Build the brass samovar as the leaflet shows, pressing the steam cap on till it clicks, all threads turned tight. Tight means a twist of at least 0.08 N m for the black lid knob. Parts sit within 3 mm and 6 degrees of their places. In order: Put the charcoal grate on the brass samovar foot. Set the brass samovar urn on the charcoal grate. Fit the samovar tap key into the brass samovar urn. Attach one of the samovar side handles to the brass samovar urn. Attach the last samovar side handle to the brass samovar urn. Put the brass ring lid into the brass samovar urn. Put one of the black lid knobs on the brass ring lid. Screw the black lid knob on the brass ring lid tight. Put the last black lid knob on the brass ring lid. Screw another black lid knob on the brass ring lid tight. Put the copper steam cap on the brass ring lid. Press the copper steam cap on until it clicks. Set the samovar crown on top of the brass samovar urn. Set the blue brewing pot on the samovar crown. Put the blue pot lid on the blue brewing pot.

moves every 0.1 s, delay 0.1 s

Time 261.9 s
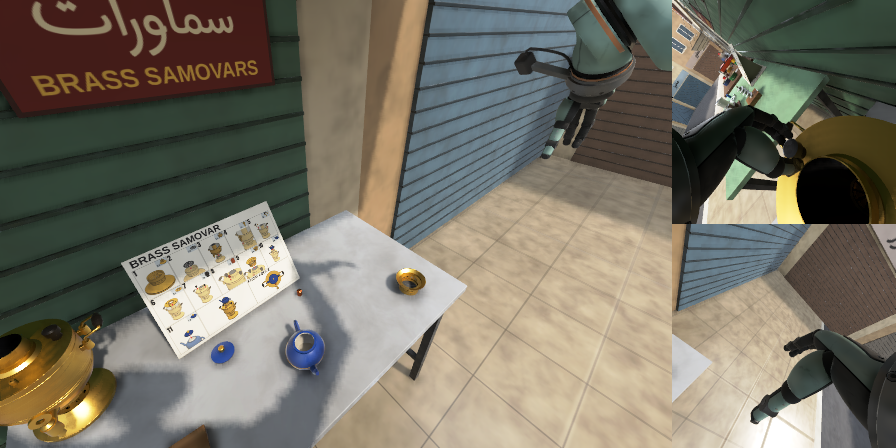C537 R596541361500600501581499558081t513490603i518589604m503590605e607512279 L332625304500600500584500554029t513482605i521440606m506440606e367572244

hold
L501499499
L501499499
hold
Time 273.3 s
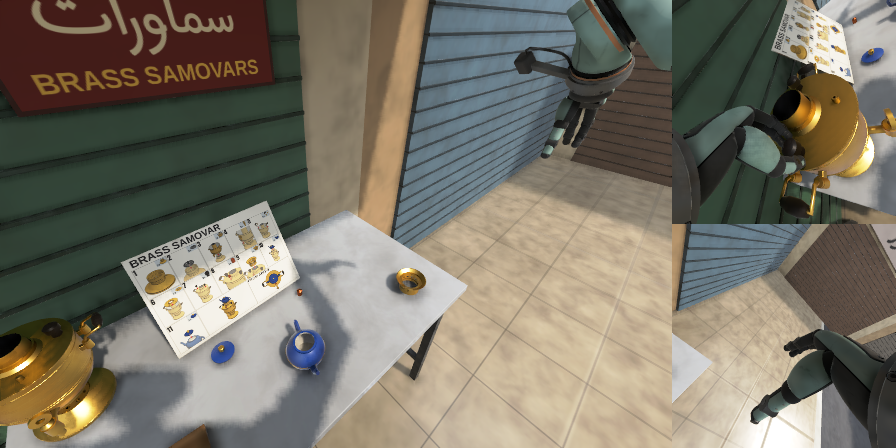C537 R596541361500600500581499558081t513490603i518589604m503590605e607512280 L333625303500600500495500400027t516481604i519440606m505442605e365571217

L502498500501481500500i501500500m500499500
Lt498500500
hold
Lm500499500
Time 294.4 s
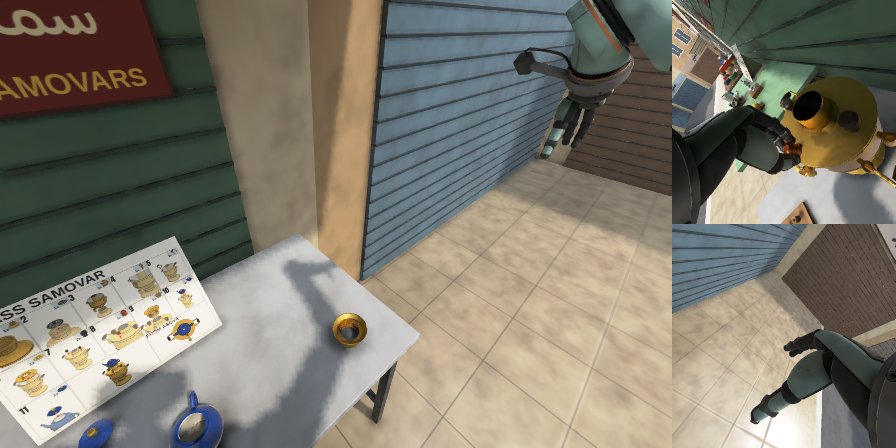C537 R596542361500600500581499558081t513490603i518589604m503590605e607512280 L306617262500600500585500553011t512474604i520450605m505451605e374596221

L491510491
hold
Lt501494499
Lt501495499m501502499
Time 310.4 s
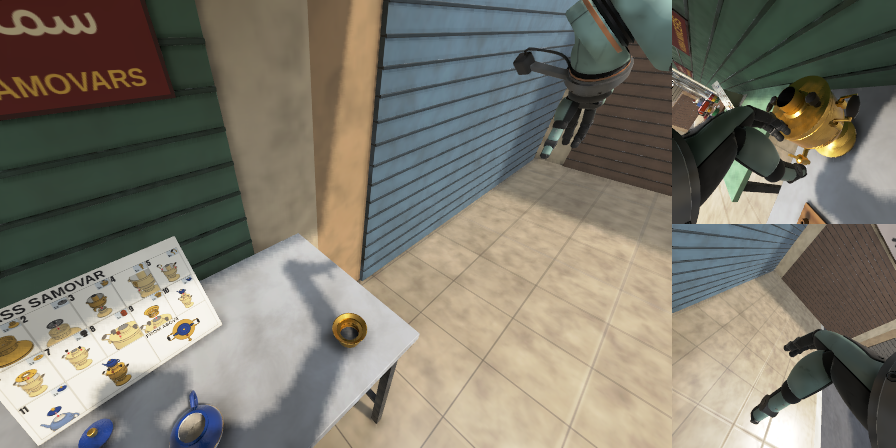C537 R596542362500600500581499558081t513490603i518589604m503590605e606512280 L327617267496600499599504516045t512489605i520431606m506431605e379600206

L551511520500514501500e511514499
L551510520500514502500e510512500
L551510521500515502500e509510502
L551510521500516501500e508509503
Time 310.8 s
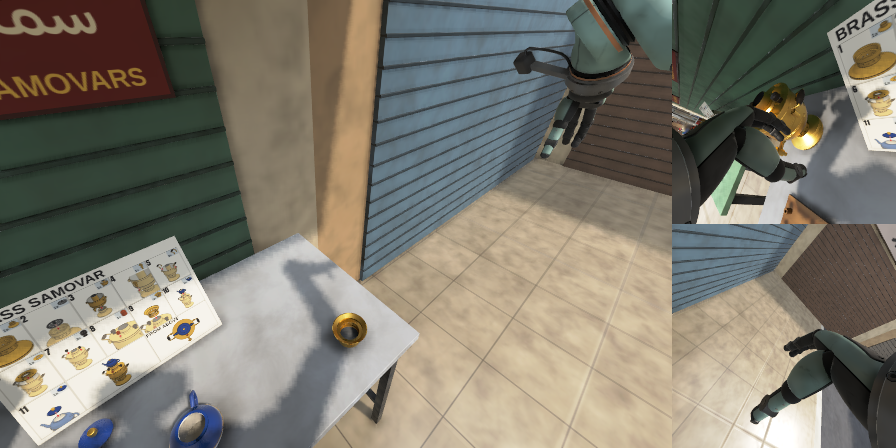C537 R595541361500600500581499558081t513490603i518589604m503590605e606512280 L348621276492600500600508495045t512489605i520431606m506431605e383605205

L550510520501517501500e507508505
L550510520501517501500e505508507
L551510521501517501500e504507510
L551510521502517502500e504506512
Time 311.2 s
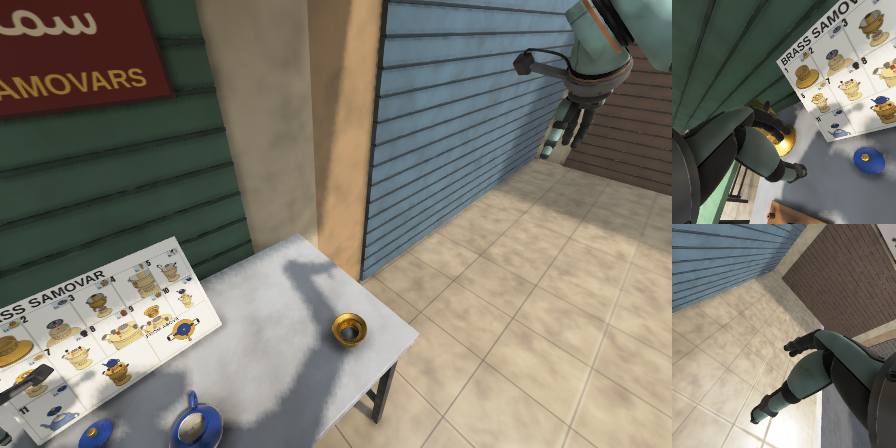C537 R595542361500600500581499558081t513490603i518589604m503590605e606512280 L370626286489599502595511471045t512489605i520431606m506431605e386609207

L550510520502518502500e503506514
L550510520501518501500e502506517
L551510521502518501500e503505520
L551510521502518501500e503505521
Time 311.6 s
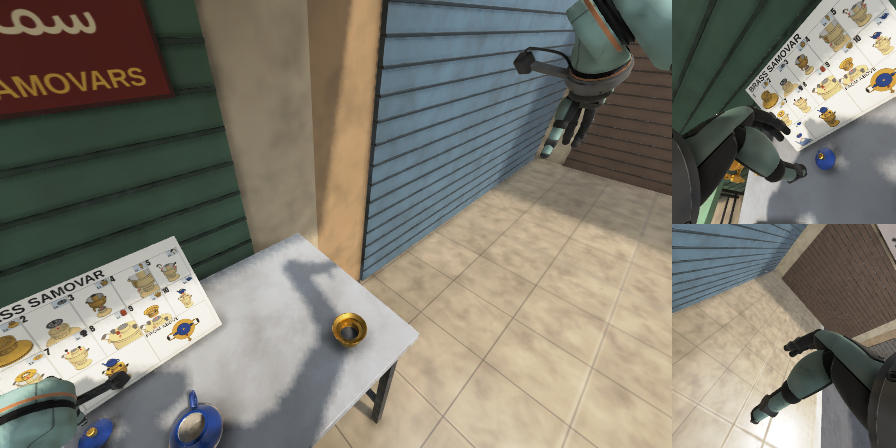C537 R595541361500600500581499558081t513490603i518589604m503590605e606512280 L392630295487599507584515447045t512489605i520431606m506431605e387612213

L550510520502518501500e504505523
L550510520502519501500e505505525
L550509520502519501500e505504527
L550509520503518500500e507503528
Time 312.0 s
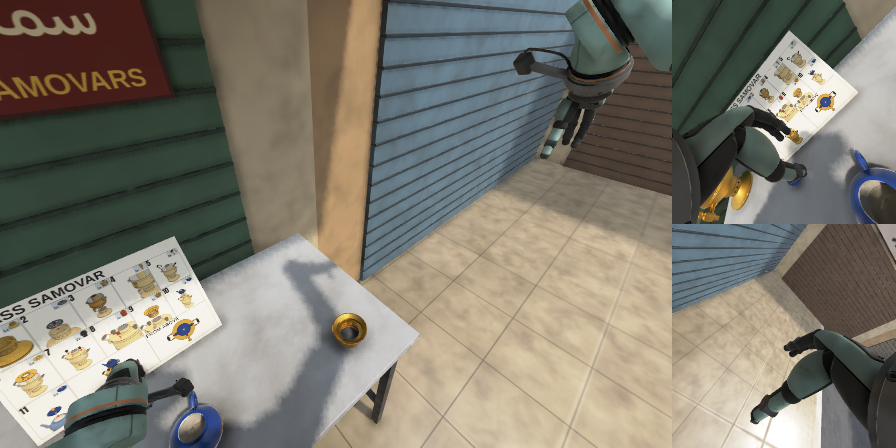C537 R595542361500600500581499558081t513490603i518589604m503590605e606512280 L413635304486598513566519427045t512489605i520431606m506431605e390614224

L550510520503518500500e508503529
L550510520503518501500e509502531
L550510520502518500500e511502532
L549509520502517500500e513500532
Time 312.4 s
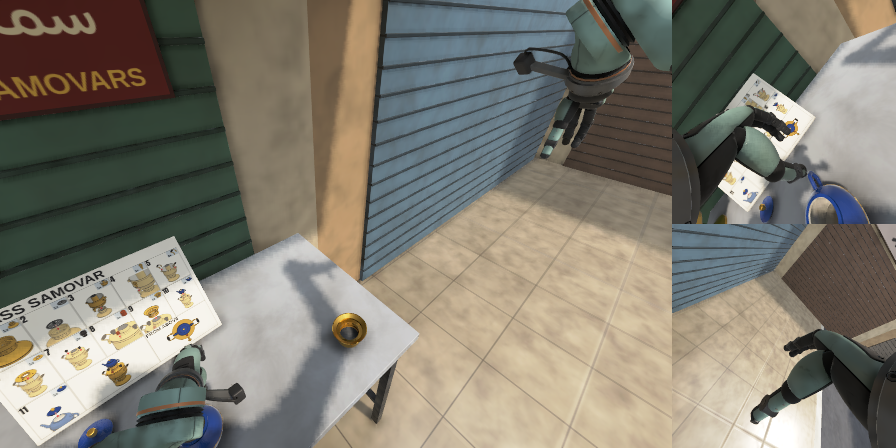C537 R595542361500600500581499558081t513490603i518589604m503590605e606512280 L435640313489597520544523413045t512489605i520431606m506431605e394616236

L550509520503517500500e515499532
L550509520503517500500e516498532
L549510520503516499500e518497532
L549510520502516499500e520496532
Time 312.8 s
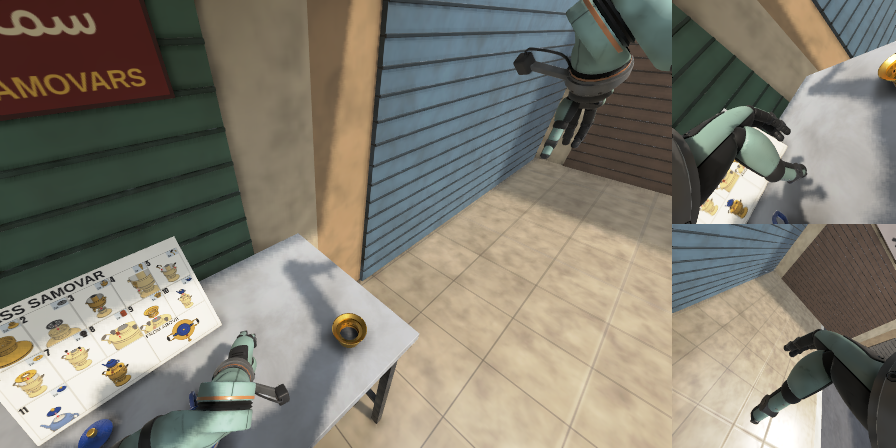C537 R595542361500600500581499558081t513490603i518589604m503590605e606512280 L457645322493596525522526406045t512489605i520431606m506431605e401617250

L549509520502516500500e522494532
L550509520503515499500e525493532
L549510521503514499500e527492530
L548512521502514499500e530492528
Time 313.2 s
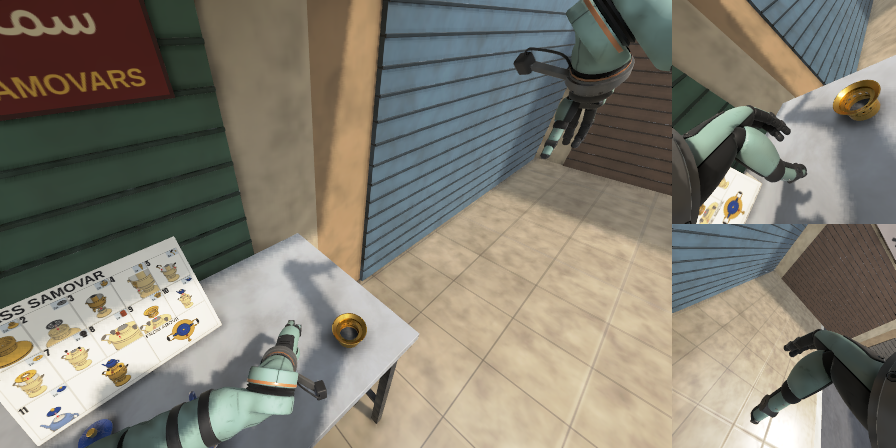C537 R595542361500600500581499558081t513490603i518589604m503590605e606512279 L479650332499596530500530404045t512489605i520431606m506431605e411615263

L547514521502513499500e532491527
L544517521502512499500e534490524
L535523520502510499500e533491518
L525525517501508499500e529493513
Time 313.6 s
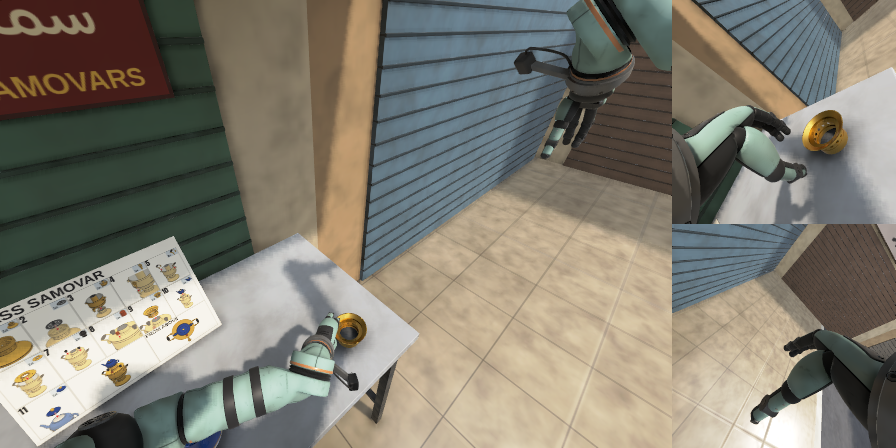C537 R595542361500600500581499558081t513490603i518589604m503590605e606512279 L497656340505595531485532406045t512489605i520431606m506431605e425611274

L513516509e517496507
hold
hold
hold
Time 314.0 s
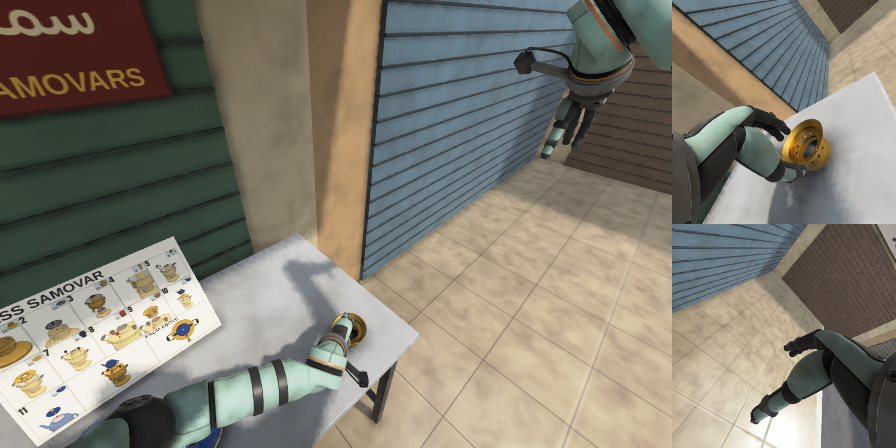C537 R595542361500600500581500558081t513490603i518589604m503590605e606512279 L506664346508594532477533408045t512489605i520431606m506431605e433609277

hold
hold
hold
hold
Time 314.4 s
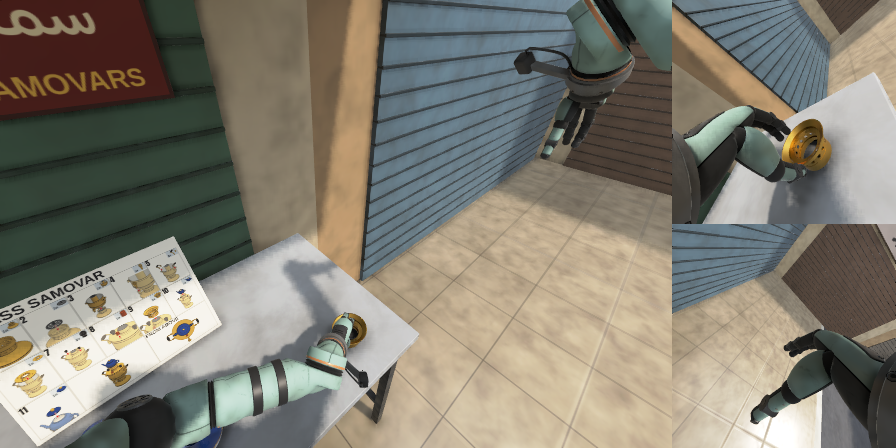C537 R595542361500600500581500558081t513490603i518589604m503590605e606512279 L506664346508594532477533408045t512489605i520431606m506431605e433609278

L499499499
L498499499
hold
hold
hold
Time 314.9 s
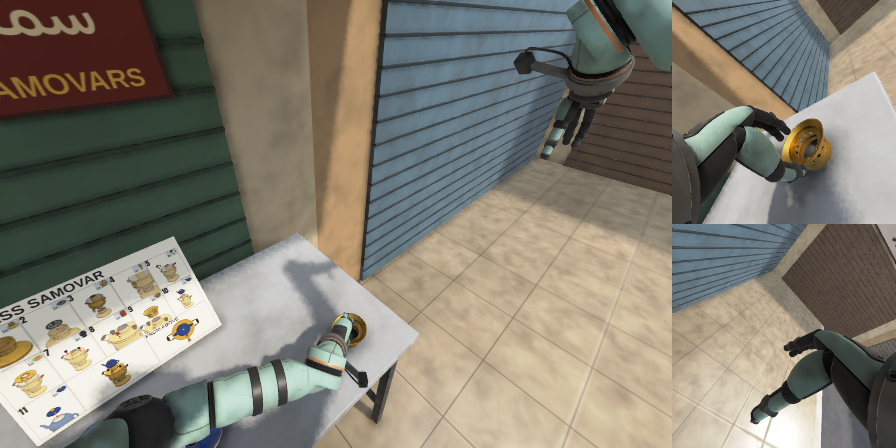C537 R595542361500600500581500558081t513490603i518589604m503590605e606512279 L506665346508594532477533408045t512489605i520431606m506431605e433609278

L500509502501501500500
L500520506
L501524507
L501522507
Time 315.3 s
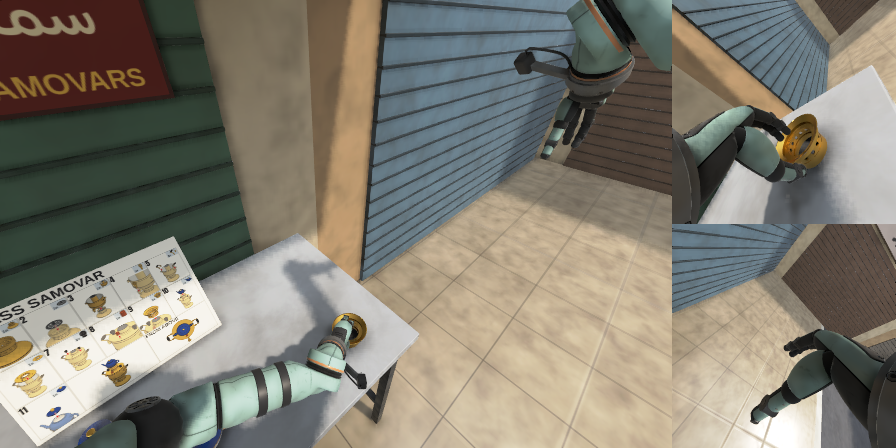C537 R595542361500600500581500558081t513490603i518589604m503590605e606512279 L506671348509594532476533409045t512489605i520431606m506431605e435610277

L501518506
L500513504
L499506501
hold
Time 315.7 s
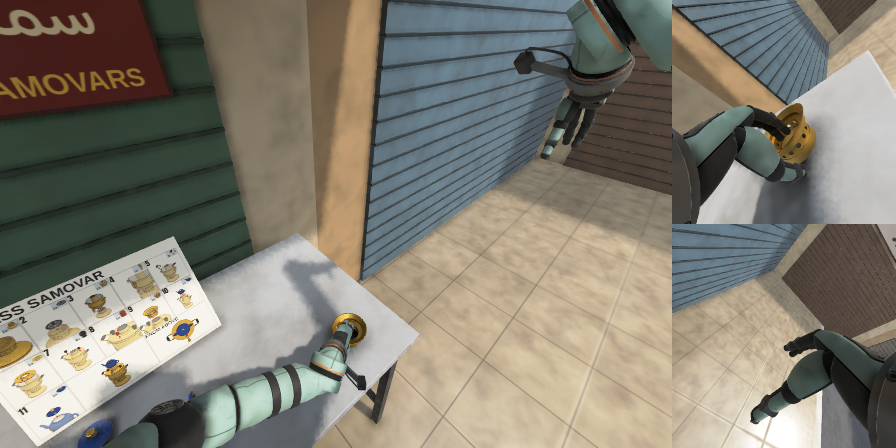C537 R595542361500600500581500558081t513490603i518589604m503590605e606512279 L507679351509594532476534409045t512489605i520431606m506431605e443610276

hold
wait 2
Lt501494500i500505500m500505500
hold
Lt500494500i500505500m500505500
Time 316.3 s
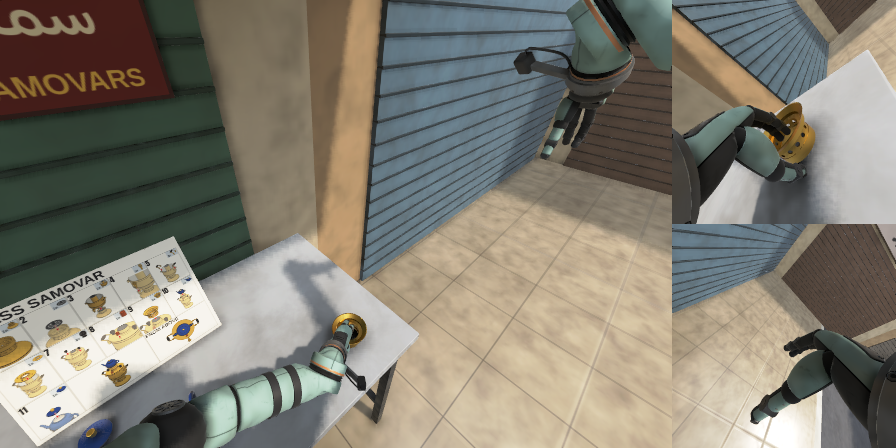C537 R595542361500600500581500558081t513490603i518589604m503590605e606512279 L507679351509594532476534409043t512488605i520432606m506432605e444611276

Lt500495500i500506500m500505500
Lt500496500i500506500
Lt500496500i500507500m500504500
Lt500496500i500507500m500504501
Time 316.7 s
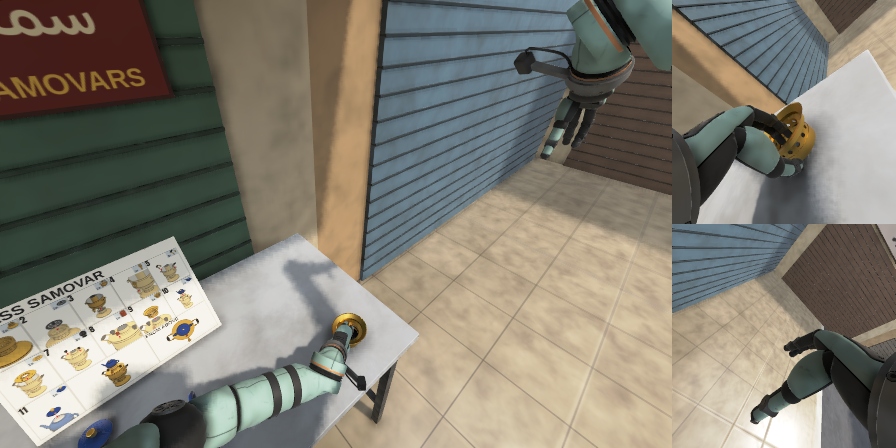C537 R595542361500600500581500558081t513490603i518589604m503590605e606512279 L507679351509594532476534409031t513482605i520439606m506438605e444611276

Lt500496500i500507500m500504501
Lt500495500i500507500m500505500
Lt500495500i500507500m500506500
Lt500495500i500507500m500506500
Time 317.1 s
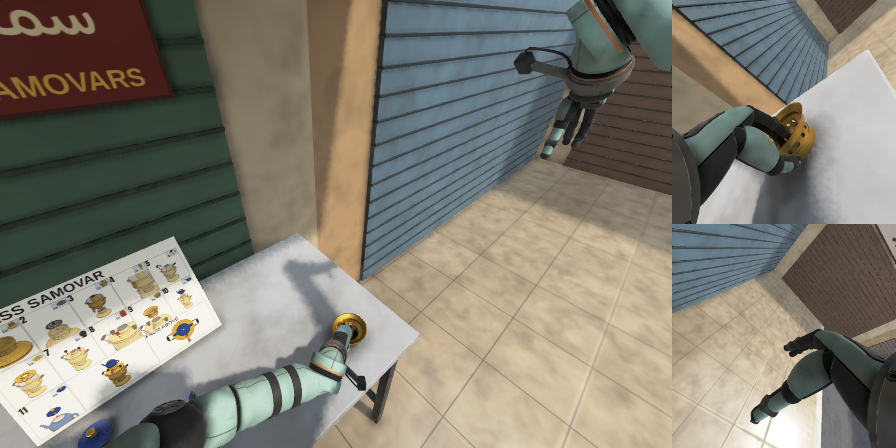C537 R595542361500600500581500558081t513490603i518589604m503590605e606512279 L507679351509594532476534409020t513478605i520447606m506443606e444611276

Lt500495500i499507500m500506500
Lt500495500i499502499m500506499
Lt500495500i499501499m500506500
Li500500499m500506500
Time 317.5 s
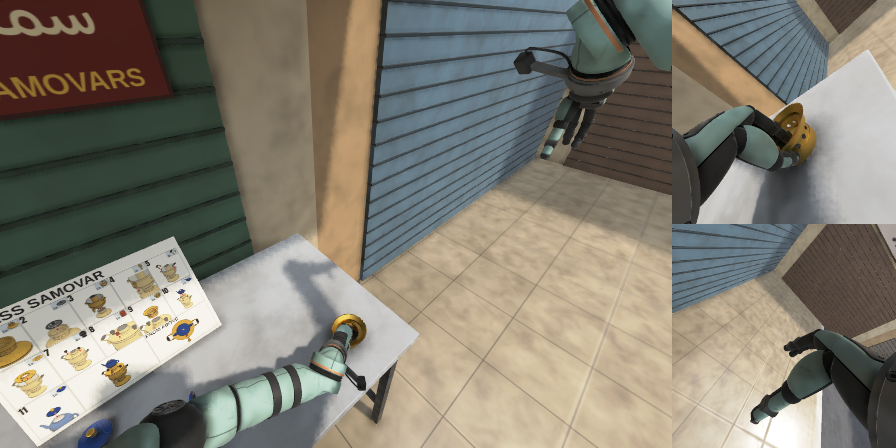C537 R595542361500600500581500558081t513490603i518589604m503590605e606512279 L507679351509594532476534409006t513471605i520454607m506451606e444611276

Lt500499500i500499499m500505500
Lt500493498i499508498m499501499
Lt501487495i499510496m499502497
Lt502483494i498511496m499504497
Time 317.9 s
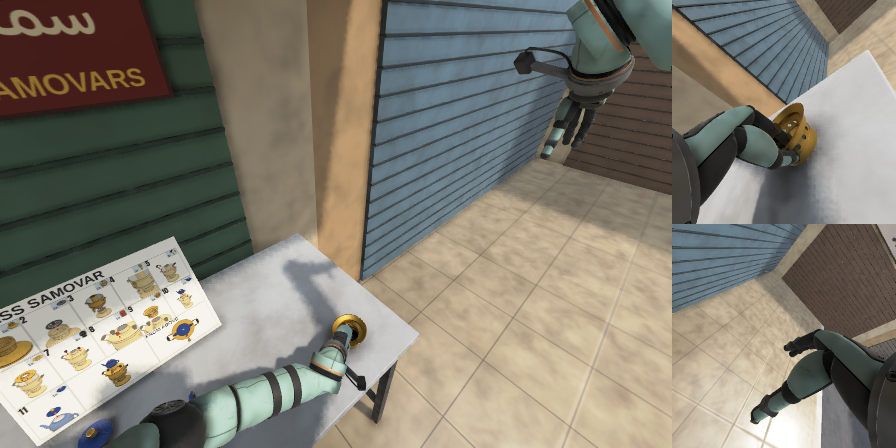C537 R595542361500600500581500558081t513490603i518589604m503590605e606512279 L507679351509594532476534409003t513471605i520456606m506456606e444611276

L500498499m500505497
Lt502486495
hold
hold
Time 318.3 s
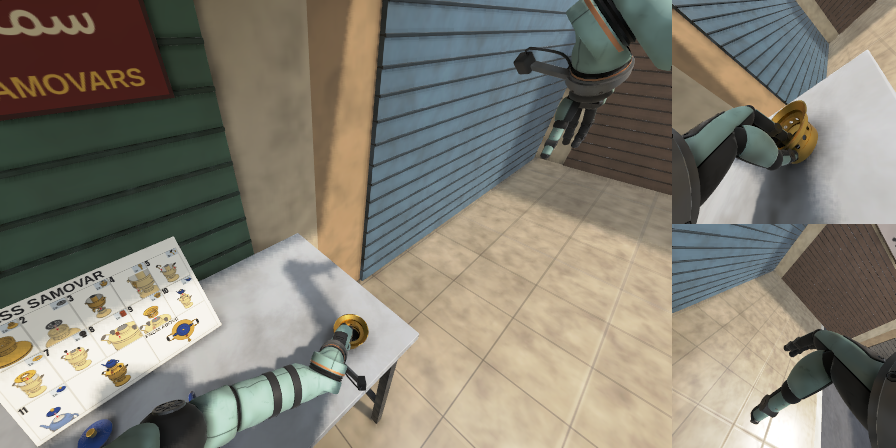C537 R595542361500600500581500558081t513490603i518589604m503590605e606512279 L507679351509594532476533409000t512469604i521457606m506456605e444611276

L496485498500499500500e488497504
L490472496500497500500e476497504
L479470491501495500500t505486495e467501498
L469473486501493500500e462504492
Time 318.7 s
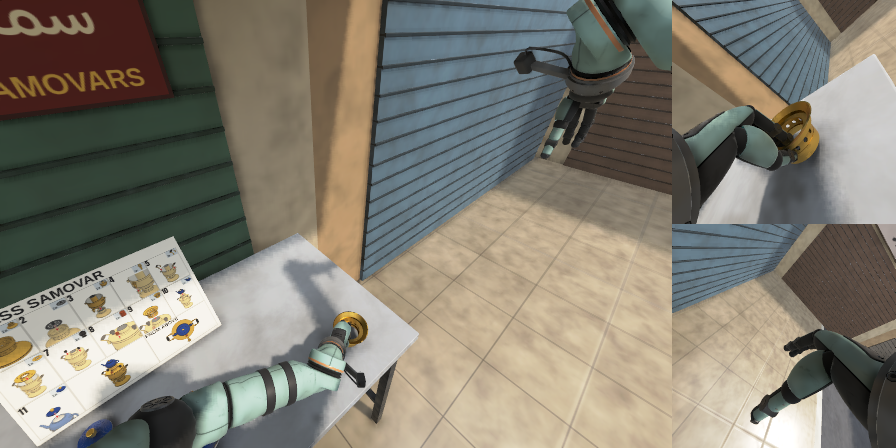C537 R595542361500600500581500558081t513490603i518589604m503590605e606512279 L505673350508594532478533408000t511469604i521458606m506455605e438610277

L463477484500492500500e462505488
L460481484500491500500e465506484
L460484484500490500500e468505482
L460485484500490500500
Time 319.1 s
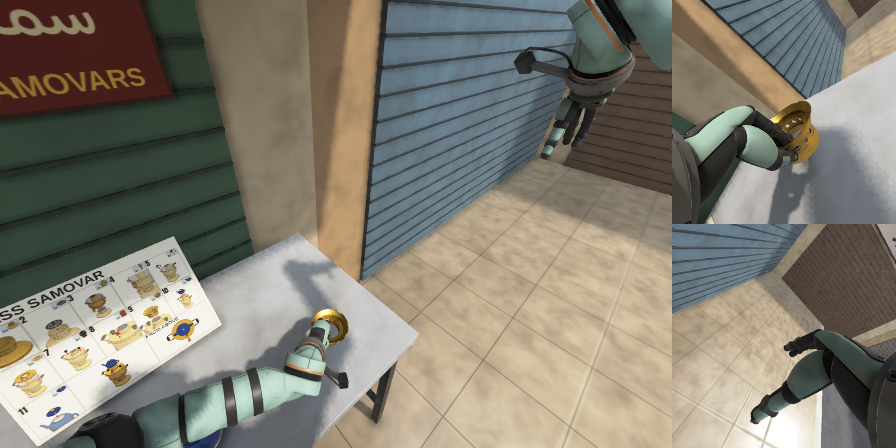C537 R595542361500600500581500558081t513490603i518589604m503590605e606512279 L490663344504594533488534406000t511469604i521458606m506455605e422612272

L459486484501490500500
L459487483501489500500
L459486483500488500500t506485495i496510496e476502479
L459486484500488500500e477499480
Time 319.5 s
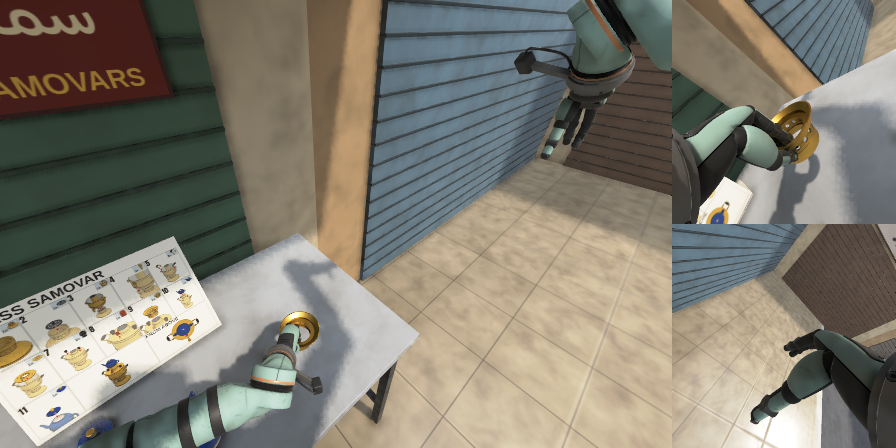C537 R595542361500600500581500558081t513490603i518589604m503590605e606512279 L474658338500594534501534406000t511469604i521458606m506455605e409614262

L459486484500488500500e479500477
L459486483500488500500e481500476
L459486483500487500500e483500477
L459486484501487500500e484499477
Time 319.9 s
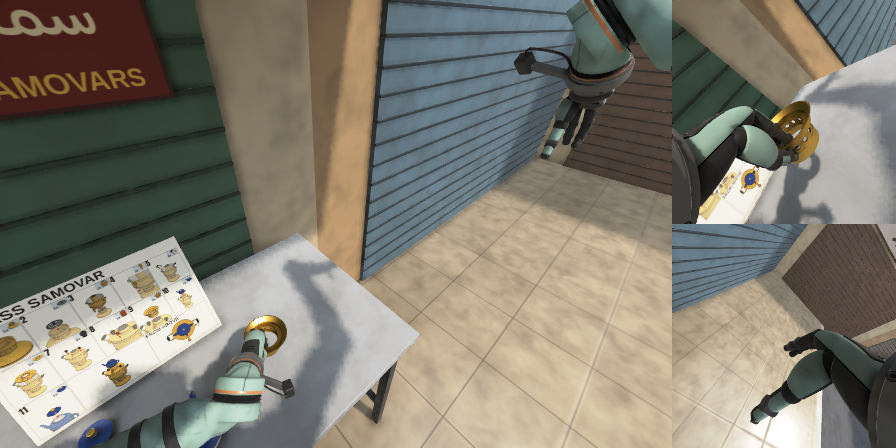C537 R595542361500600500581500558081t513490603i518589604m503590605e606512279 L455652330494594532519533408000t512469604i521458606m506456605e399614252

L459487484501487501500e486498477
L459487484500486501500e487498477
L460486484500486500500e488498478
L460486483500486500500e489497478
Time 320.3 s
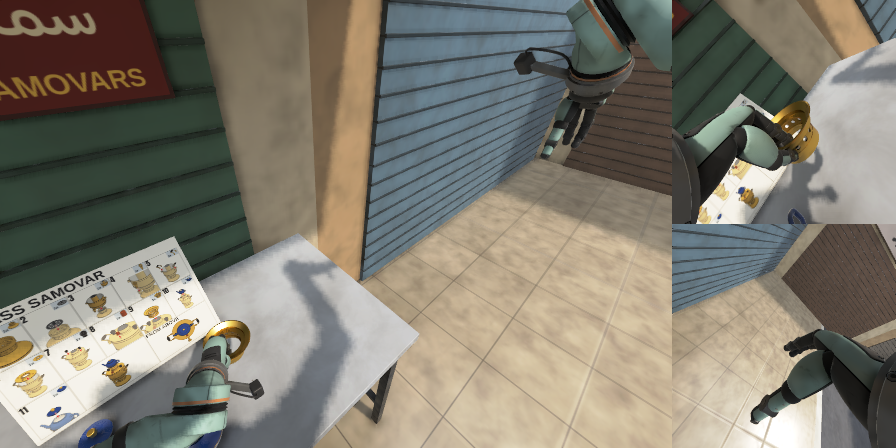C537 R596542361500600500581500558081t513490603i518589604m503590605e606512279 L437647324487594531537533413000t512469604i521458606m506456605e392613242

L459486484500486500500t507485495m499504498e490496478
L459486484500486501500e491495479
L459487484501486501500e491496480
L459487484501486500500e492495480
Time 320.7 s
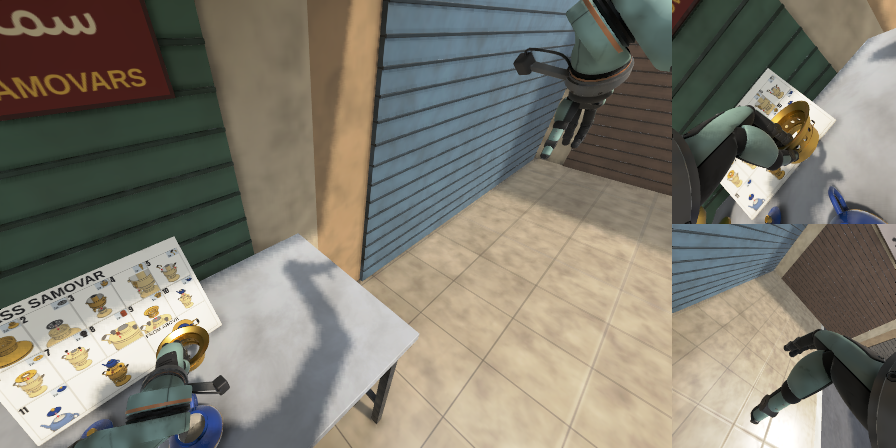C537 R596542361500600500581500558081t513490603i518589604m503590605e606512280 L419641317482595527554533422000t513469604i521458606m505456605e387611232

L459486484500485500500e493495481
L460485484500485501500e494494483
L460486483500486501500e495495483
L459486483500486500500e495495484
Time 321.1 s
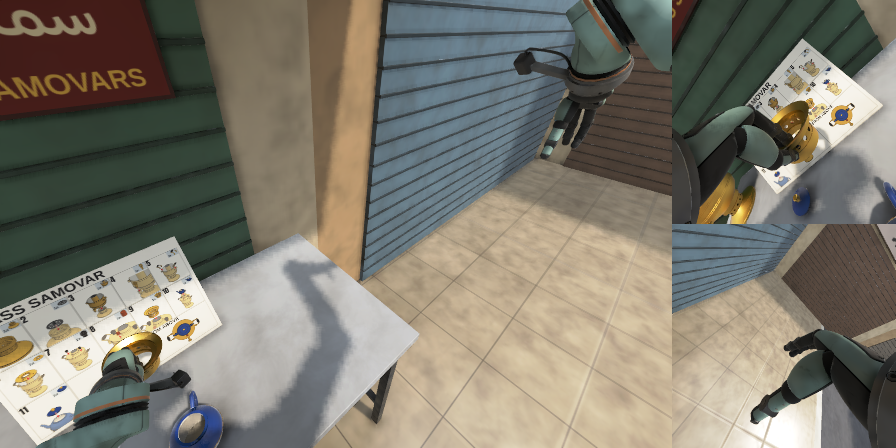C537 R596542361500600500581500558081t513490603i518589604m503590605e606512280 L401635310477595523569533435000t513470604i521458606m505456605e383608224

L459486484500485500500e495494485
L459486484501485501500e496494487
L459486484501486501500e497494487
L459486483500486501500e497495489
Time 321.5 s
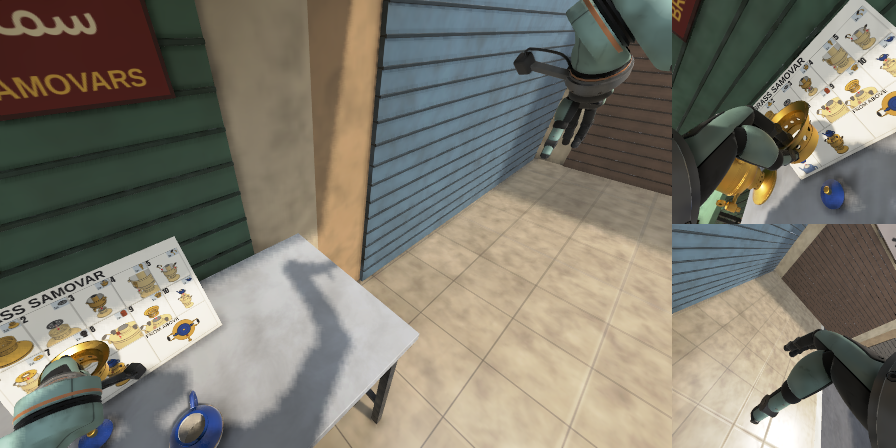C537 R595542361500600500581499558081t513490603i518589604m503590605e606512280 L383630303473595518581533451000t513470604i521458606m505456605e381605217

L459486484500486501500e497494491
L459486484500486500500e496494492
L459486483500486500500e496494493
L459486483500487501500e496494494
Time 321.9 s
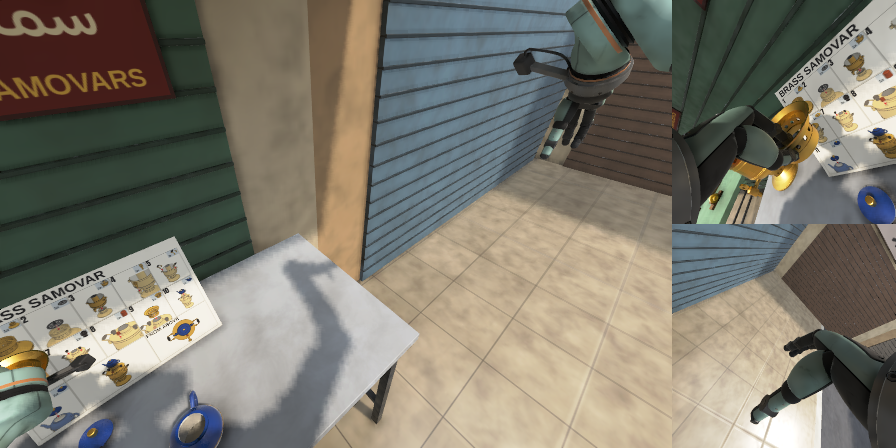C537 R595542361500600500581499558081t513490603i518589604m503590605e606512280 L365624296470595512589532468000t513470604i521458606m505456605e379602212

L459485484500487501500e496493496
L460486484500487501500e496493497
L460486483500488501500e495492498
L460485483500488500500e494491499
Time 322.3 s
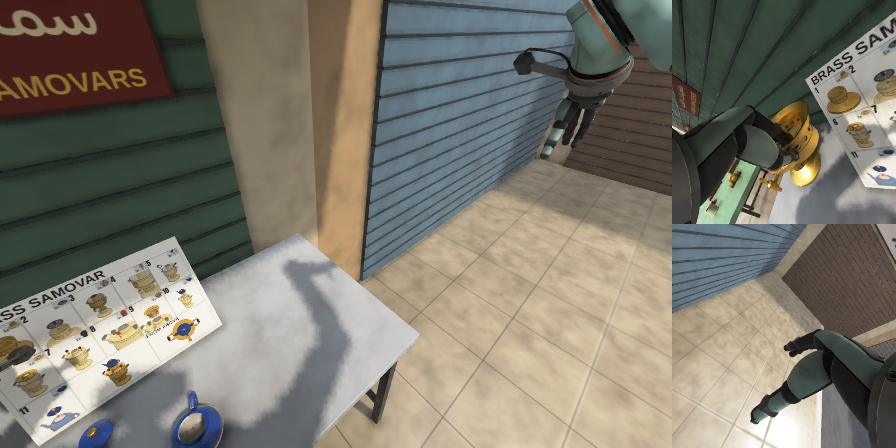C537 R596542362500600500581499558081t513490603i518589604m503590605e606512280 L347619289468595506594532486000t513470604i521458606m505456605e377599210

L460485484501488500500e493490500
L460486484501489501500e493489501
L460486483500490501500e493488502
L460486483500490501500e493487503
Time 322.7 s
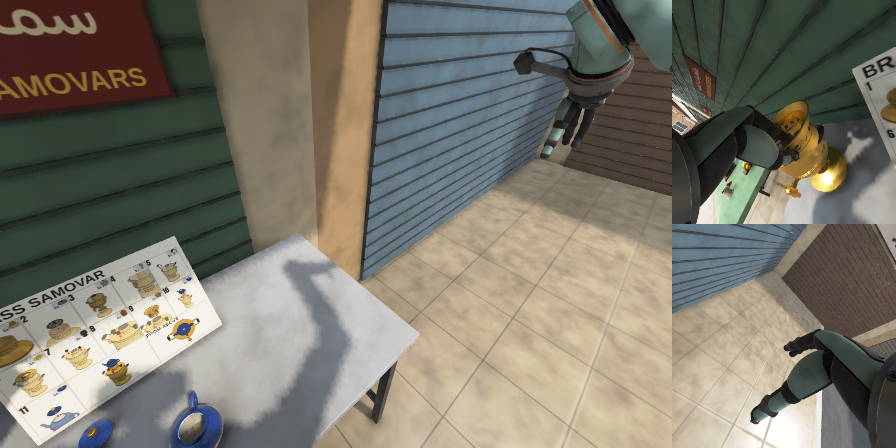C537 R596542361500600500581499558081t513490603i518589604m503590605e606512280 L330613282468595501595532502000t513470604i521458606m505456605e374594209

L460487483500490501500e492486504
L459488483500490501500e492486505
L459490483500491501500e492486506
L460494484500492501500e493486507
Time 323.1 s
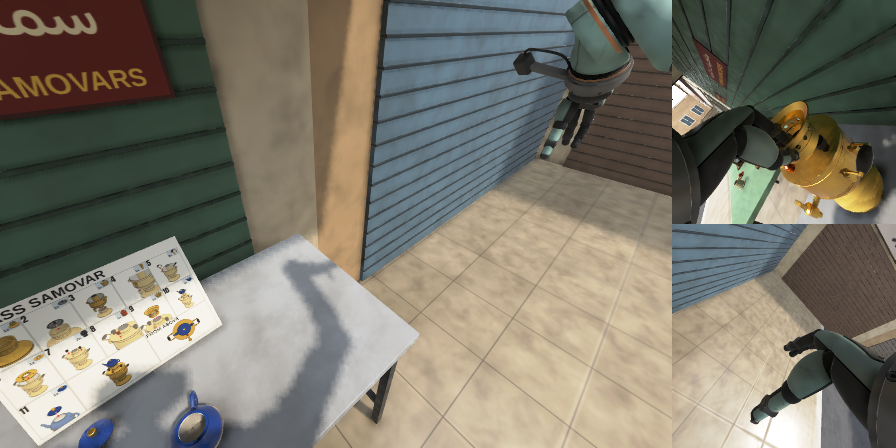C537 R596542361500600500581499558081t513490603i518589604m503590605e607512280 L311608275468595496593532516000t513470604i521458606m505456605e371588211

L469504487500494501500e496492506
L481513491500496501500e499498505
L491511494
hold
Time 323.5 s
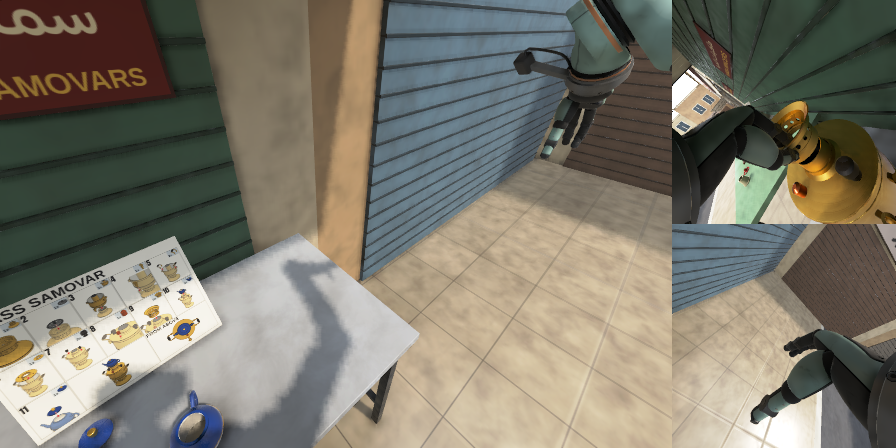C537 R596542361500600500581499558081t513490603i518589604m503590605e607512280 L298611270469595492591532525000t513470605i521458606m505456605e369584213

hold
Lt506484494i496511495m500503498
hold
hold
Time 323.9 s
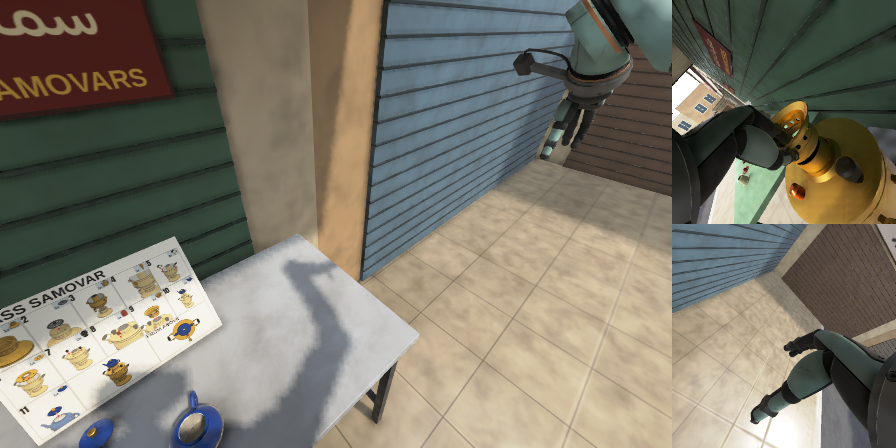C537 R596542362500600500581499558081t513490603i518589604m503590605e607512280 L297612270468594492591533525000t513469604i520458606m505456605e369584213

hold
Lt505485495i498510496m499503499
L502497499
hold
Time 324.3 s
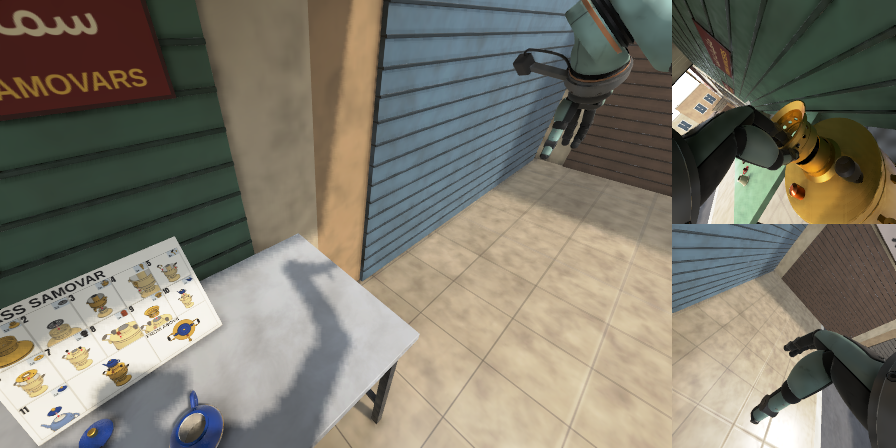C537 R596542362500600500581499558081t513490603i518589604m503590605e607512280 L297612270468594492591533525000t514469604i519458606m506455605e369584213

Lt504486495i496512495m500504498
hold
hold
L502501499500499500500i500511496
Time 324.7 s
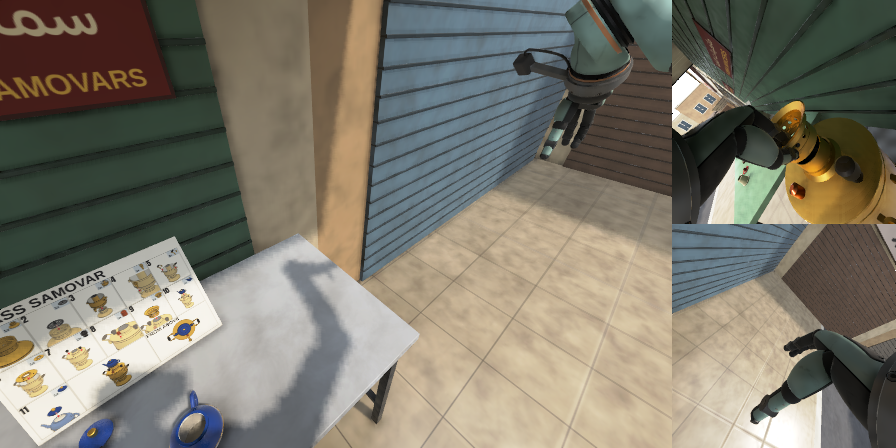C537 R596542362500600500581499558081t513490603i518589604m503590605e607512280 L297612270468594492591533525000t514468604i517457606m506455605e369584213

L503505499500499499500
L502507499
L502508499t503486494i496512495
L502509498500500500500
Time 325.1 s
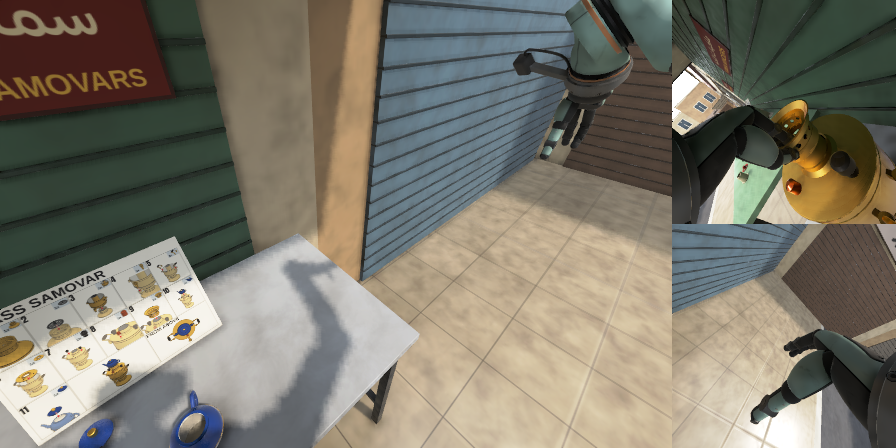C537 R596542362500600500581499558081t513490603i518589604m503590605e607512280 L298615270469595492591532526000t514469604i522457606m506455605e370586214

L501508498
L501504499
hold
L502498500500500500500
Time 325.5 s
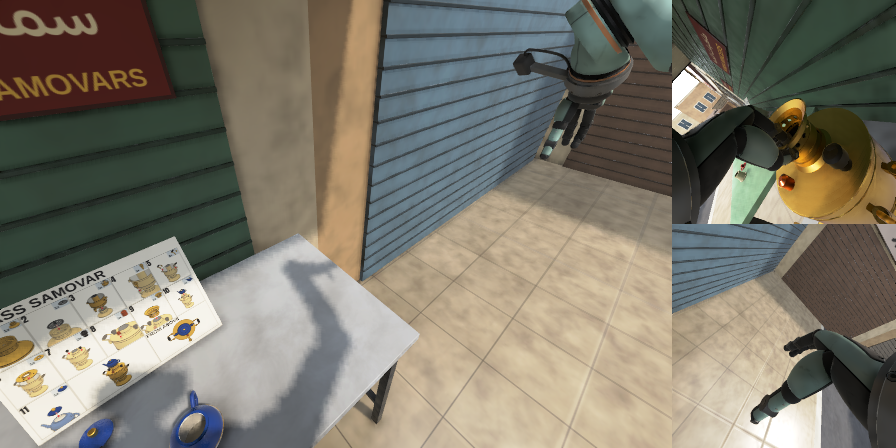C537 R596542362500600500581499558081t513490603i518589604m503590605e607512280 L298619270469595492591532526000t514468604i520458606m506455605e370587214

hold
hold
hold
hold
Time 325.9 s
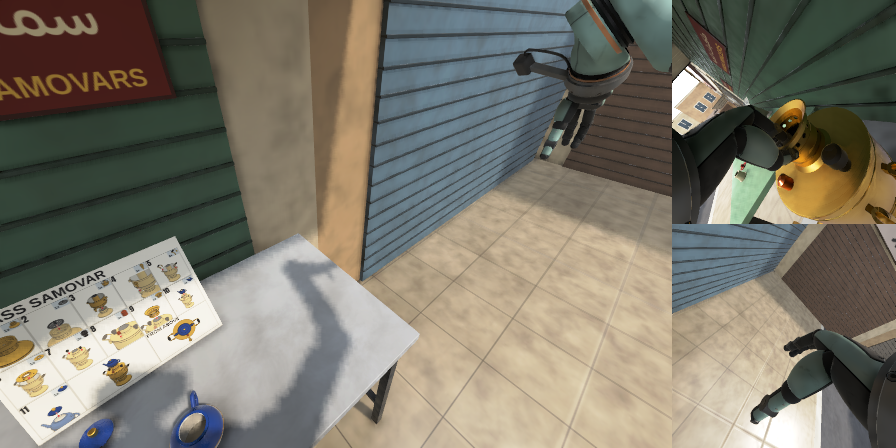C537 R596542362501600500581499558081t513490603i518589604m503590605e607512280 L298619270469595492591532526000t514468604i520458606m506455605e370587214

Lt502490497i498508497m499503499
Lt501497499i499503499m500501500
Lt500501500i500499500m500499500
Lt500501500m500499500
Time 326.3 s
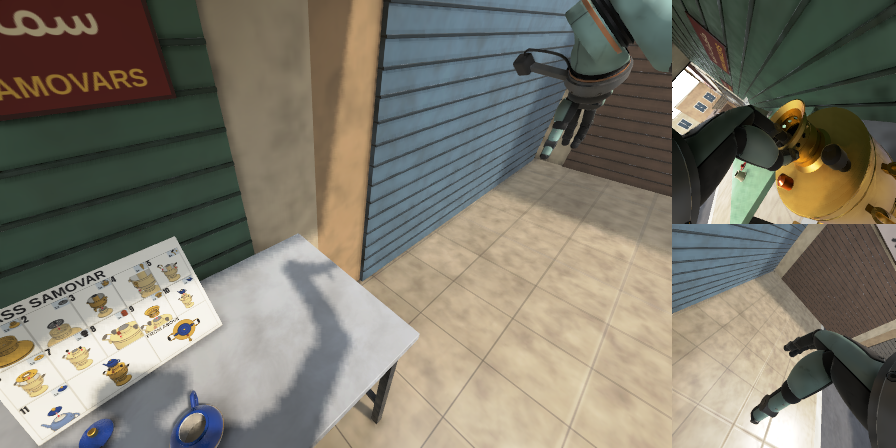C537 R596542362501600500581499558081t513490603i518589604m503590605e607512280 L298619270469595492591532526001t514469604i520456606m506455605e370587214

Lt500501500i500499500m500498500
Lt500502500i500496501m500497500
Lt500506500i500493500m500494500
Lt500512500i500483498m500489500
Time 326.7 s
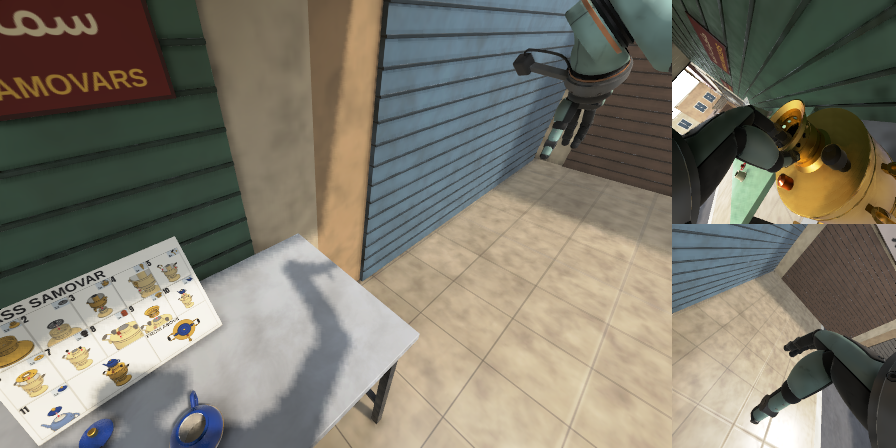C537 R596542362500600500581499558081t513490603i518589604m503590605e607512280 L298619270469595492591532526006t514472604i520454607m506452605e370587214

L501498499t499516500i499478497m500485500
Li500484499m500487500
Lt499506500i500493500
hold
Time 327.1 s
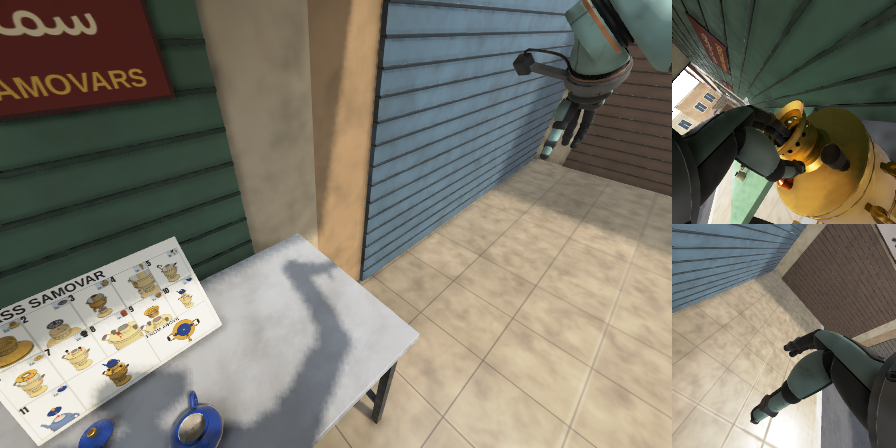C537 R596542362500600500581499558081t513490603i518589604m503590605e606512280 L298619270469595492591532526039t513487604i519434605m506436605e370587214

hold
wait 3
L504487500t500505500i500495500m500494500
L509476501t500511500i500489500m500489500
L515470504t500516500i500485500m500484500e498496500
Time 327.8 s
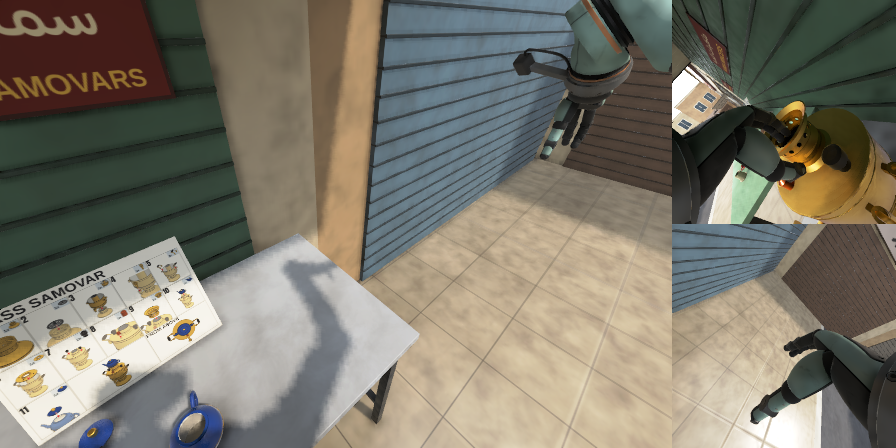C537 R596542362500600500581499558081t513490603i518589604m503590605e607512280 L298618270469595492591532526041t513488604i520434605m506434605e370587214

L521470507500501499500t500517499i500486500m500483499e498497502
L532485515500503498500t500514499i500490500m499486500
L542503522500504497500
L545513525501504496500i500496499m500497500
